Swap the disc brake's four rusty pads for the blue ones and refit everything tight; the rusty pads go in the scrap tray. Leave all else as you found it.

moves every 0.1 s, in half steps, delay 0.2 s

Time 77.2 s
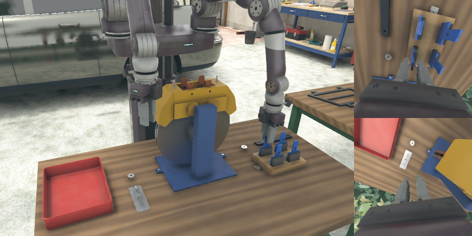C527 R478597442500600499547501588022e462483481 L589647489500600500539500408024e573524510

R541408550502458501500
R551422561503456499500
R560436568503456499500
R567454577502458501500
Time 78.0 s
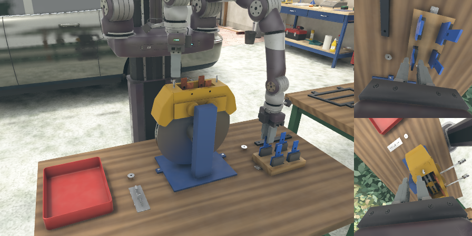C527 R502572468500600499489501599022e468465505 L589647489500600500539500408024e573524510

R570498583501468498500
R560500573501472498500
R547502556503478499500
R528510532503488499500
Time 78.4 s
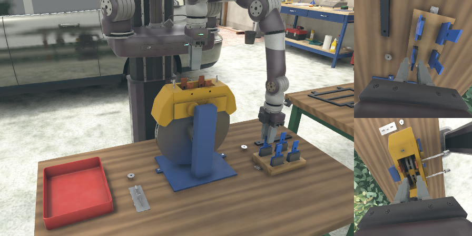C527 R516571485499600499468501595022e474465513 L589647489500600500539500408024e573524510

R512520516501494498500
R502526505
R499524502
R499514502
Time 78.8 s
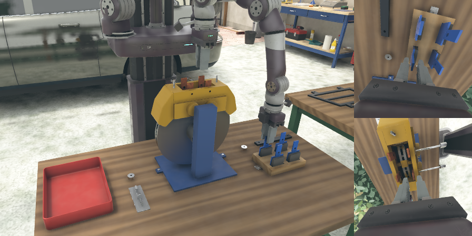C527 R520575489500600499462500592022e478467513 L589647489500600500539500408024e573524510

hold
hold
hold
hold
hold
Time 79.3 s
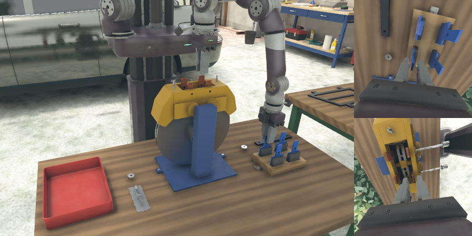C527 R521577489500600500462500593022e479468513 L589647489500600500539500408024e573524510

hold
R496516503
R495532502
R497536501
R497532501
R497520501
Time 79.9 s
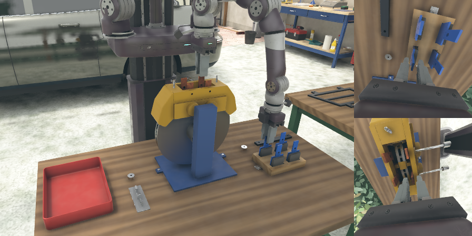C527 R520583489500600500462500593022e481471511 L589647489500600500539500408024e573524510

hold
hold
hold
R497498501500500500478 L497498501500500500476
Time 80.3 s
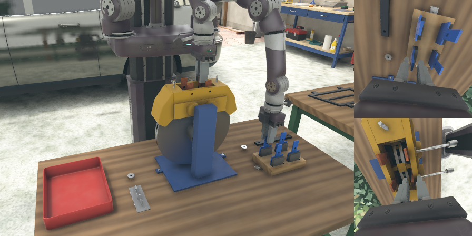C527 R520586489500600500462500593022e483472510 L589647489500600500539500408024e573524510

hold
hold
hold
hold
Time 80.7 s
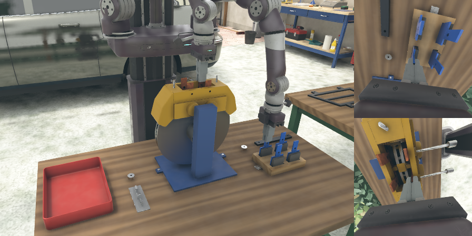C527 R520586489500600500462500593005e483473510 L589647489500600500539500408005e573524510

hold
R497488501 L500488500
R496468503 L500470500
R496446503 L497452501
R496434503 L497436501
R496426503 L496418500
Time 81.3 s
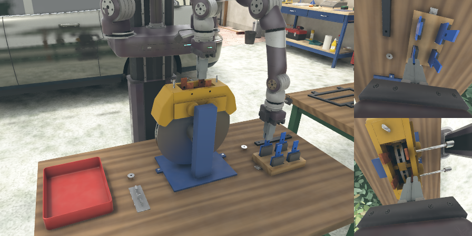C527 R520580489500600500462500593005e480469512 L589642489500600500539500408005e573519510

R496426503 L495402502
R497428501 L492392502
R497432501 L489390503
R494440499 L488386500
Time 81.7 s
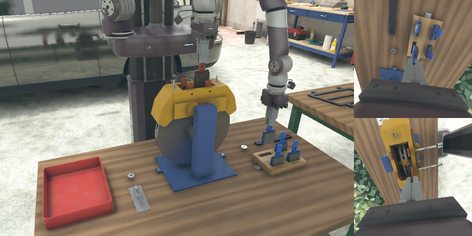C527 R520565490500600500462500593005e473462516 L588623489500600499539499408005e570502514

R485458494 L487386499
R468474484 L487386499
R443488471 L486388501
R422494459 L485388503
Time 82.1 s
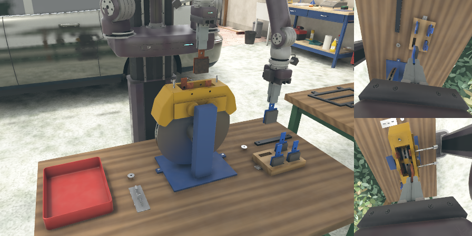C527 R516555487500600500462500592005e468459518 L586597489500600499539499408005e564483520

R405496449500498500500 L483386502
R397498447 L476390502
R395502446e466484488 L465392501e476468523
R398508445 L450402499
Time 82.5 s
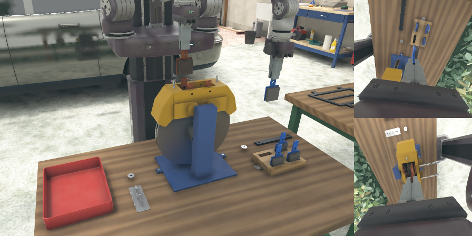C527 R499555478501600501461500592005e458456517 L583576489500600499539499408005e556469530

R398514445 L432414499
R399524448498498503500 L414434502
R400530446 L402448500
R403538448 L393464500
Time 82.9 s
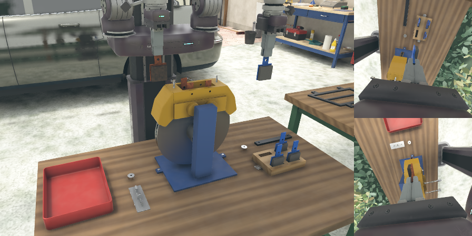C527 R476559465501600501461500592005e452455512 L567558489501600499539499408005e545459538

R405544449 L388480499
R408550451 L388492499
R412554453 L388496499
R413558454499498502500 L390496500
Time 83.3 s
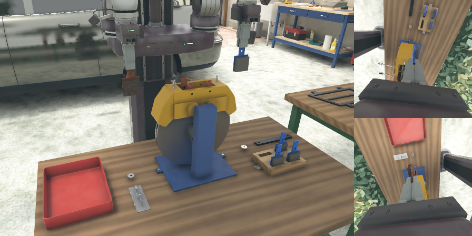C527 R458568455501600501460500592005e448460502 L547554488501600500539499408005e535456543

R413558454 L392498501
R413558454 L408500501
R413560456 L430504502
R415560455 L458512502
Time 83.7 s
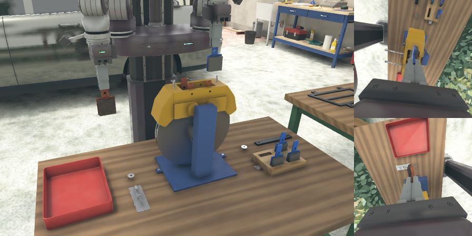C527 R440581445501600501460500592005e440468488 L525555488501600500539499408005e528455544

R417560456498498503500 L481522501
R418558454 L496526503
R416560453 L500526504
R424560460 L501518503
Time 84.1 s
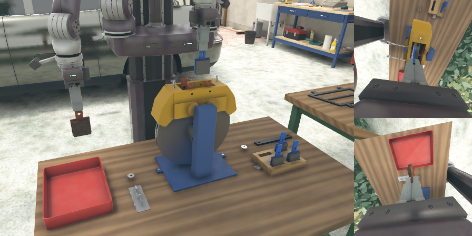C527 R422594435500600501459499591005e430481477 L519559488500600500539500408005e526457541

R439562470
R461564480497498501500
R483564490
R497558498
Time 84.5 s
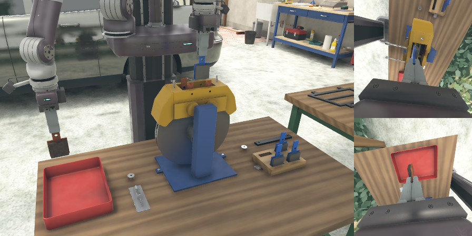C527 R409608427500600500458500591005e421495469 L519562488500600500539500408005e526457540

R502548501
R503532504
hold
hold
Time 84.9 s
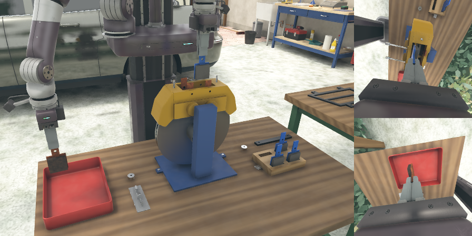C527 R408619427500600500458500591005e420504466 L520562488500600500539500408005e526458540

hold
hold
hold
hold
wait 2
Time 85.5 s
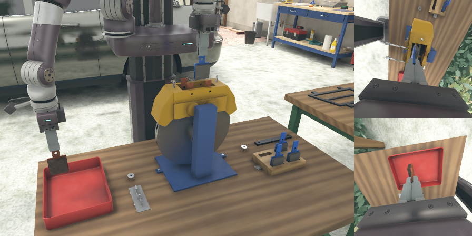C527 R408619427500600500458500591005e420504466 L519562488500600500539500408005e526458540

L502498505
R505496503 L503498506
L504498505
hold
L503498504
hold
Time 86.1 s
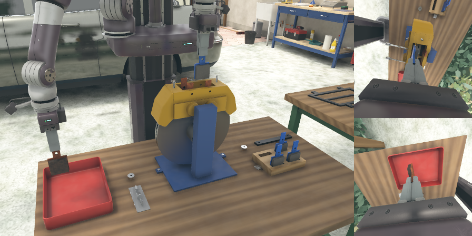C527 R409619427500600500458500591005e420504466 L520562488500600500539500408005e526457540

hold
R504504505500502500500 L500500500503500499500
R509516505500506500500 L497506496506500497500
R510534503 L496514495506500497500
R504550500 L497520496504500497500
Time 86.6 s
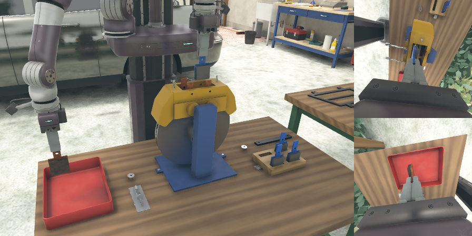C527 R410621428500600500460500592005e420506466 L520563488502600502539502408005e525458538

R502556501 L503518504503500499500
R501558503 L507514513
R502558505 L508510518
R500558504 L506510517
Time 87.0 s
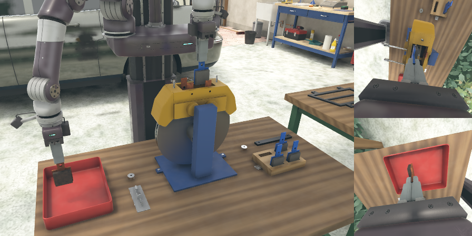C527 R410634427500600500461500592005e420516463 L520567488503600505539504408005e525460534

R501548503 L505512512
R502534501 L505516507
R502522501 L505522507
R503514504 L504524505
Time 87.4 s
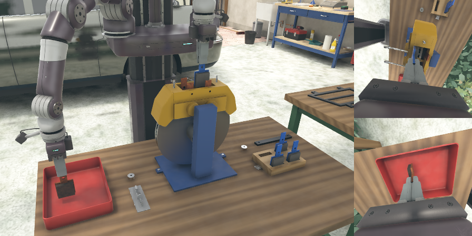C527 R410645427500600500461500592005e420527462 L520570489502600504539503408005e525461534

R501510503 L503526504500500500500
R501510503 L502528505495500502500
R501506503 L502528505492500502500
L501528503494500503500
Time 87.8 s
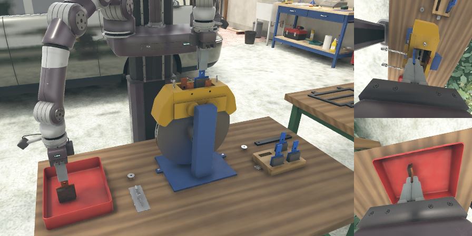C527 R410648427500600500460500592005e420530462 L520577489501600502539501408005e525464531

L502530501496500503500
L500528500
L500522500
L501516503
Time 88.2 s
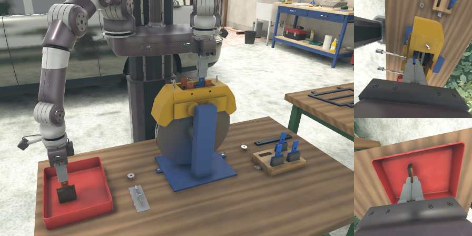C527 R410648427500600500461500592005e420531462 L520583490500600500539500408005e525467527

L501510503
L502506501
hold
hold
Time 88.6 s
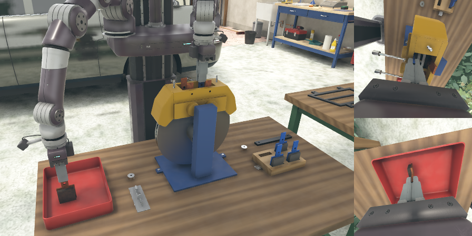C527 R410648427500600500461500592005e420531462 L520586490500600500539500408005e524468526

R501498503499500502517 L501500503497500501519
R500498504
L503498504
R501494503 L502494505500500500500
